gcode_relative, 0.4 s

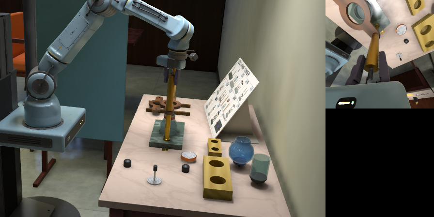R 597 -64 266, 0 0 -100, 89 -46 0, 34. Camera 670 -1548 702, -7 94 -35, 99 10 7

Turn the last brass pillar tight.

G91 G1 X-0.8 Y13.2 Z0.4 A-0.1 B-0.1 C50.0 S33.9
